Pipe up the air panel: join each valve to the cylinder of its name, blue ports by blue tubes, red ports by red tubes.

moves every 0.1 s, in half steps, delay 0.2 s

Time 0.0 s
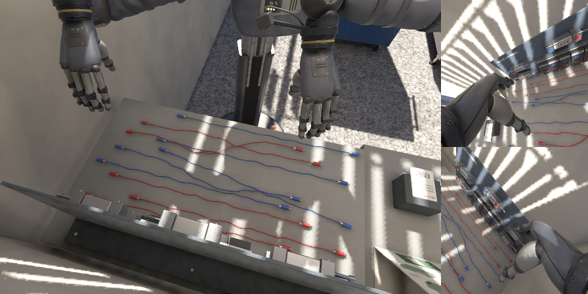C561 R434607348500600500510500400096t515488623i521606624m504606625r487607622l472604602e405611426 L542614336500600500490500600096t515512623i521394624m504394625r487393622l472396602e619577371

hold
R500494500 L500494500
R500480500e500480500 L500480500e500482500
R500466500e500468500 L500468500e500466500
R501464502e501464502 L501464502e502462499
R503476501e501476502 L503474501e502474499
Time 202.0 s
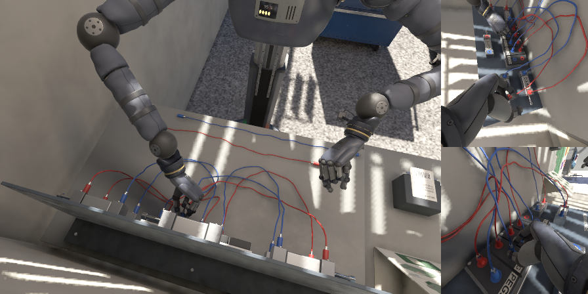C561 R470683294470564429595530487002t516535624i516558626m507545563r490542556l478542551e423599383 L576661309519565426597500524011t515471624i516435625m507457574r490460566l478460559e663616381

R498500492497506499500t502520493i503480492
R495502491497506499500t502523491i504477490
R494500489496506501500t502525489i505473488
R492498488497506503500t502528488i505471486
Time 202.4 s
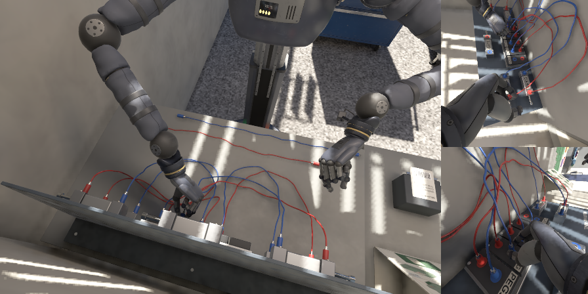C561 R470683294469563429594529484001t516536624i516558626m507545563r490542556l478542551e423601384 L576661309518565426597500524011t515471624i516435625m507457574r490460566l478460559e663616381

R491498486496506501500t503530486i506468484
R491498484
hold
R489498485t502529487
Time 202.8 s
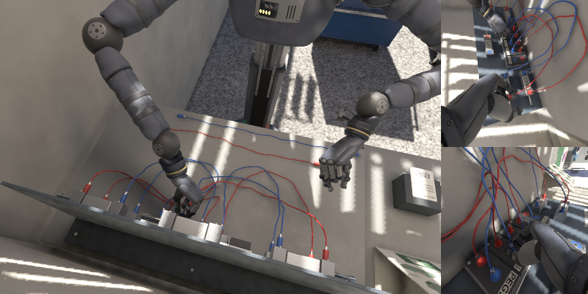C561 R470683293466562429594529481000t517537624i516558626m507545563r490542556l478542551e423604385 L577661310518564426597500524011t515471624i516435625m507457574r490460566l478460559e663616381

hold
hold
hold
R487500485
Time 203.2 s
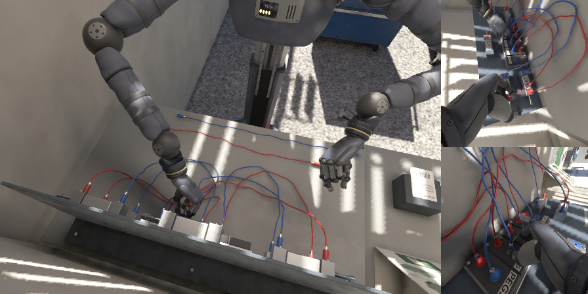C561 R470683293466562429594529481000t517537624i516558626m507545563r490542556l478542551e423604385 L577661310518564426597500524011t515471624i516435625m507457574r490460566l478460559e663616381

hold
R486500483
R483500480
hold
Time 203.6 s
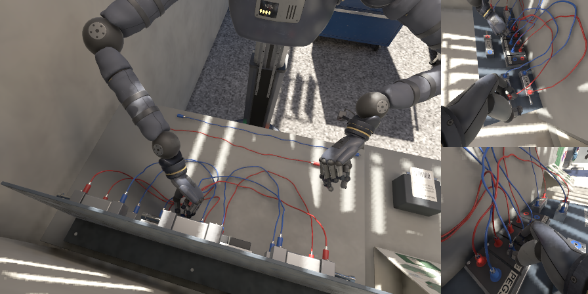C561 R470683293466562429594529481000t517537624i516558626m507545563r490542556l478542551e423604385 L577661310518564426597500524011t515471624i516435625m507457574r490460566l478460559e663616381

hold
hold
hold
hold
R492498494498500501500t501515495i503483494
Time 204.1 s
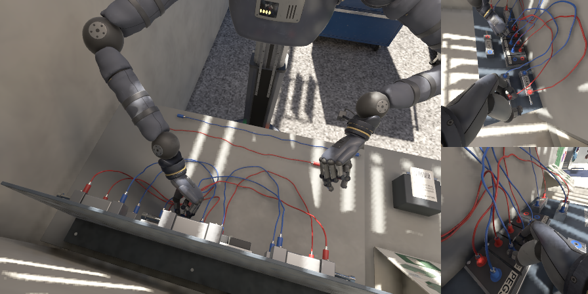C561 R470683293467562429594529481000t517537624i516559626m507545563r490542556l478542551e423604384 L577661310518564426597500524011t515471624i516435625m507457574r490460566l478460559e663616381

R499498503500500500500t500499500i500499500
R501502504t500499500i499501500
Rt500498500i499503500
Rt501497499i500503499
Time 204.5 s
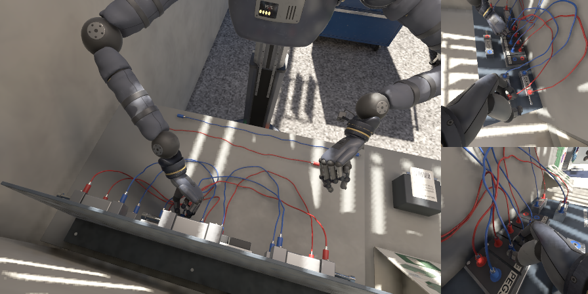C561 R470683293467562429594529482003t517535624i516560626m507545563r490542556l478542551e423604385 L576661309519565426597500524011t515471624i516435625m507457574r490460566l478460559e663616381

Rt500494500i500505499m500500502r500499502l500499501
R502504508500502500500t499496500m500497504r501497503l500500503
R504506513498506501500i499502500m500500505r500499506l500499503
R505508517499508503500m500500504r500499504l501497504
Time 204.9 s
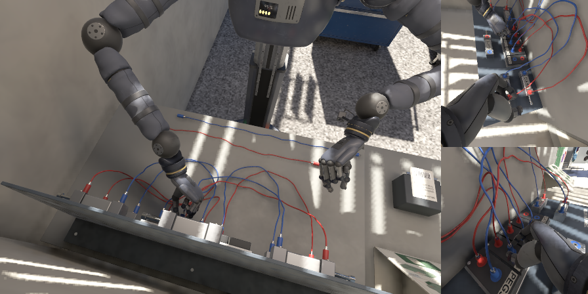C561 R470683294466562429594529481010t517530624i515565625m507544565r490541558l478541552e423605386 L576661309519565426597500524011t515471624i516435625m507457574r490460566l478460559e663616381

R506506519499506503500t499499500i500499500m499500507l501498505
Rr500500502
R501502504m499500505r500500502
Rr500500502l500500502
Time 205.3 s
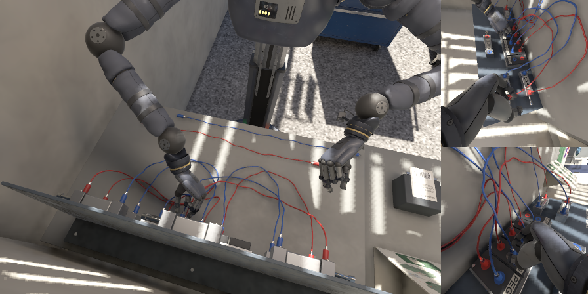C561 R471685297463561430593530477010t516529624i515565626m506543572r490540562l479539558e422610389 L576661309519565426597500524011t515471624i516435625m507457574r490460566l478460559e663616381

Rr500500502
Rr500500502
hold
hold
Rt499504500i500494500
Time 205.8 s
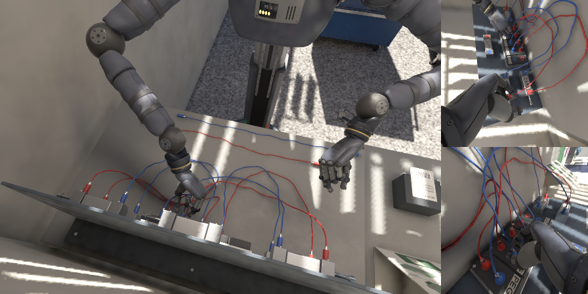C561 R471685297463561430593530477011t515529624i515565626m506543574r490540566l478539560e422610389 L576661309519565426597500524011t515471624i516435625m507457574r490460566l478460559e663616381

R500500500499502498500
Rt500504500i501494500
Rt501504500i501494500
Rt500503500i500494500
R501500502t500503500i500494499
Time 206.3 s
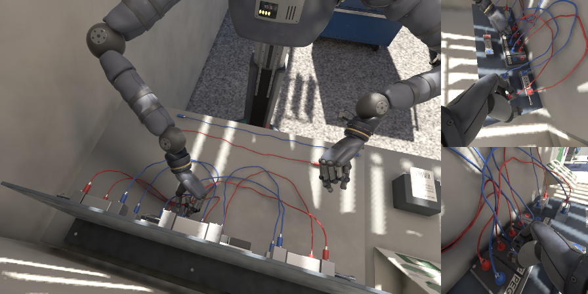C561 R471685297463561430593529476004t515532624i516559626m506543574r490540566l478539560e422610389 L576661309519565426597500524011t515471624i516435625m507457574r490460566l478460559e663616381

Rt500504500i501494499
Rt500502500i500496499
R497500497502496499500t501506498i501493498m501500497r500501498l501500498
R495498491502492499500r500500497
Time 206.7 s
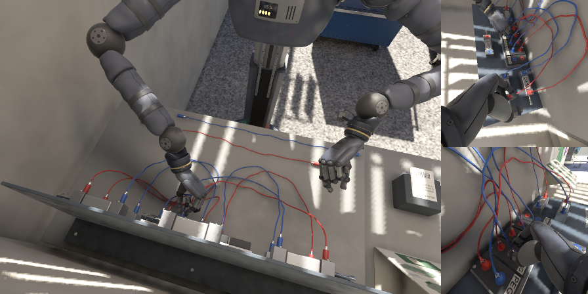C561 R471685297463561430593529476000t515535625i516554626m506543574r490540566l478539560e422610390 L576661309519565426597500524011t515471624i516435625m507457574r490460566l478460559e663616381

R496494489502492499500t501508498i502492498m500500497r500500497l501500497
R496490487i502490497m500500497r500500497
R496490487500496500500t499508498m500500497r500500497l501500497
R496490487500496500500t499510497i501488496m500500497r500500497
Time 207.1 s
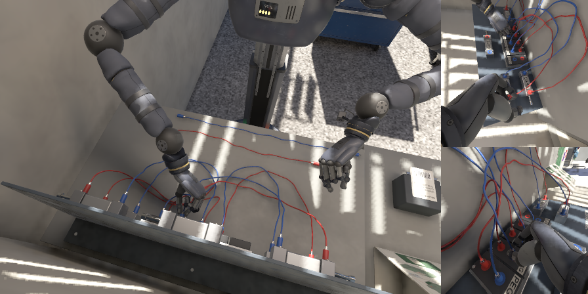C561 R471684297466563430594529480000t517536624i517554626m506544571r490540563l479539557e422606387 L576661310519565426597500524011t515471624i516435625m507457574r490460566l478460559e663616381

R496492487i501489496m500500497r500500497l500500498
Rm500500497r500501497l500500498
Rm500500497l500501498
Rt499513496i501489496m500500497r500501498l500501498
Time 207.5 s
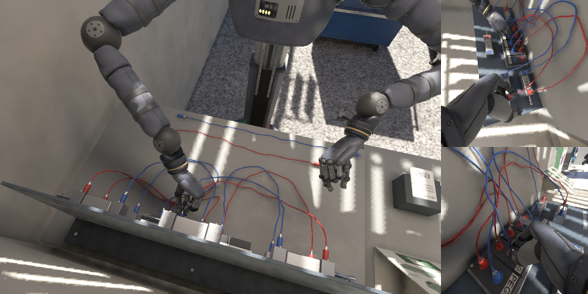C561 R471683297468563430594529482000t517535625i517552626m506544567r490540560l479539555e422604387 L576661310518564426597500524011t515471624i516435625m507457574r490460566l478460559e663616381

hold
hold
R497500484m500501499r499501499l500501499
R501500483
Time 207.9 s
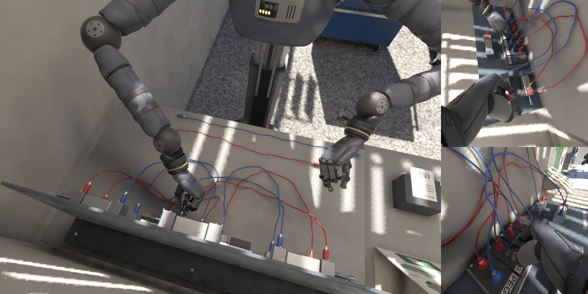C561 R471683297468563430594529482000t517533625i517550625m506544564r490541557l479540552e422604386 L576661310518564426597500524011t515471624i516435625m507457574r490460566l478460559e663616381

R498500482501496502500
R495498478501494502500
R492496475500496500500
R490496476500496500500
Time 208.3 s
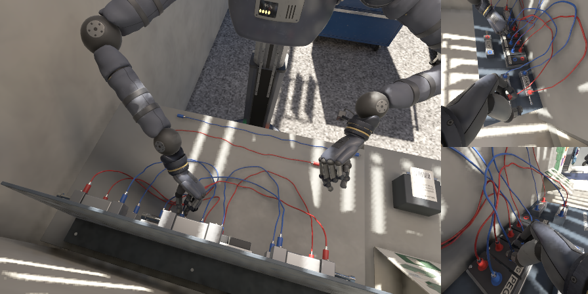C561 R471683296469564430594529485000t518533625i517550625m506545563r490542556l478541551e423602385 L576661310519564426597500524011t515471624i516435625m507457574r490460566l478460559e663616381

R490498476
hold
hold
hold
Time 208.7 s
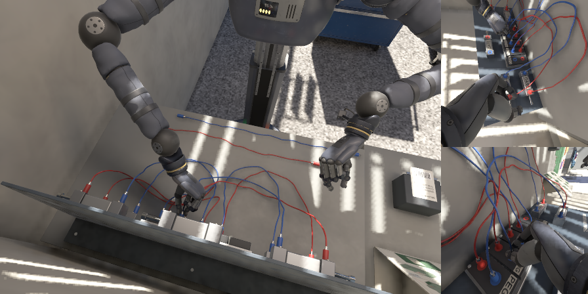C561 R471683296470565430595529486000t519533625i517549625m506545563r490542556l478541551e423600383 L576661310518564426597500524011t515471624i516435625m507457574r490460566l478460559e663616381

hold
R492500475
R494502475498498501500
R494502473498496501500
R490498469498494501500
R488496468500494500500
R485496467500494500500
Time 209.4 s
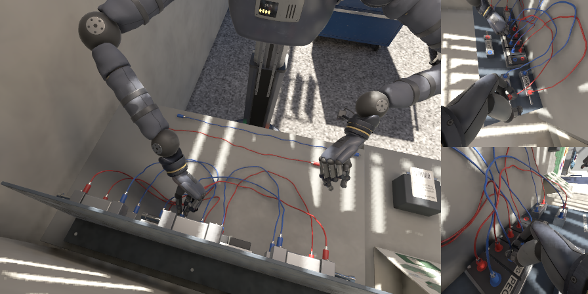C561 R472684296471565430595529488000t520533625i517549625m506545563r490542556l478541551e424599383 L576661310518564426597500524011t515471624i516435625m507457574r490460566l478460559e663616381

R487496473
hold
hold
hold
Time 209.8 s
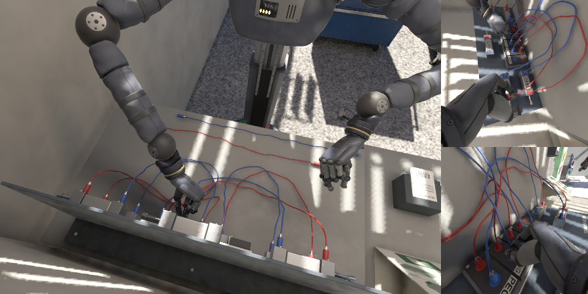C561 R471683295474566430595529492000t521534625i517551625m506545563r490542556l478541551e426593379 L577661310518564426597500524011t515471624i516435625m507457574r490460566l478460559e663616381

hold
R490496474
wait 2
R496498493498500501500t495511497i502491497m500500501r500501500
R504498511500500500500t494505498i500500499m500499505r500500503l501499502
